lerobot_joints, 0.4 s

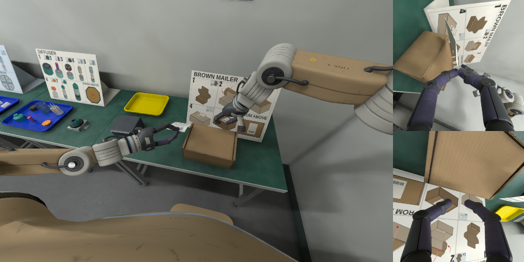R joints 96 4 -97 75 -66 -4 54, 490 -20 164, 27 24 -93, -32 94 15, 24, tips 0 -21 146, 0 19 147. L joints 32 67 -81 130 20 -16 -120, 392 164 174, 71 -66 -26, 34 -1 94, 0, tips 0 6 145, 0 -6 146. Torso joints 529. Base. Head 12 52. Camera 93 18 591, 60 13 -79, 21 -98 0
{"right_j1.pos": 95.9, "right_j2.pos": 4.4, "right_j3.pos": -96.8, "right_j4.pos": 75.3, "right_j5.pos": -66.5, "right_j6.pos": -4.3, "right_j7.pos": 53.9, "right_grip.pos": 19, "right_thumb_x.pos": 0.0, "right_thumb_y.pos": -20.9, "right_thumb_z.pos": 146.2, "right_index_x.pos": 0.0, "right_index_y.pos": 19.4, "right_index_z.pos": 146.6, "left_j1.pos": 32.3, "left_j2.pos": 67.0, "left_j3.pos": -80.8, "left_j4.pos": 129.9, "left_j5.pos": 20.1, "left_j6.pos": -15.6, "left_j7.pos": -119.5, "left_grip.pos": 0, "left_thumb_x.pos": 0.0, "left_thumb_y.pos": 5.9, "left_thumb_z.pos": 145.4, "left_index_x.pos": 0.0, "left_index_y.pos": -6.0, "left_index_z.pos": 145.6, "t1.pos": 529.1, "forward.pos": 0.0, "left.pos": 0.0, "turn_left.pos": 0.0, "pan.pos": 12.0, "tilt.pos": 52.0}

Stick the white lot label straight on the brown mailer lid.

{"right_j1.pos": 96.0, "right_j2.pos": 4.3, "right_j3.pos": -96.8, "right_j4.pos": 75.1, "right_j5.pos": -66.6, "right_j6.pos": -4.0, "right_j7.pos": 53.6, "right_grip.pos": 19, "right_thumb_x.pos": 0.0, "right_thumb_y.pos": -20.9, "right_thumb_z.pos": 146.3, "right_index_x.pos": 0.0, "right_index_y.pos": 19.7, "right_index_z.pos": 146.7, "left_j1.pos": 34.6, "left_j2.pos": 47.9, "left_j3.pos": -81.5, "left_j4.pos": 127.8, "left_j5.pos": 19.3, "left_j6.pos": -30.5, "left_j7.pos": -126.3, "left_grip.pos": 0, "left_thumb_x.pos": 0.0, "left_thumb_y.pos": -2.9, "left_thumb_z.pos": 141.4, "left_index_x.pos": 0.0, "left_index_y.pos": 7.5, "left_index_z.pos": 139.1, "t1.pos": 528.9, "forward.pos": -0.2, "left.pos": -0.2, "turn_left.pos": 0.0, "pan.pos": 11.9, "tilt.pos": 51.9}
